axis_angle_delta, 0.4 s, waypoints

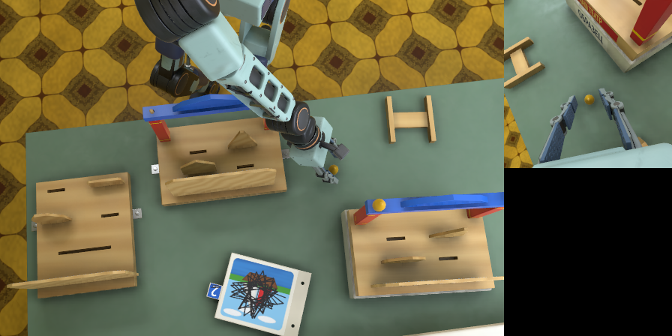R 274 445 40, -8 46 -88, 99 17 -1, 53. Camera 634 395 1194, -23 -10 -97, -42 91 0

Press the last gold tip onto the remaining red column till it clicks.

position: 0.0 0.3 -1.1; rotation: 0.35 -0.67 -0.65 0.2
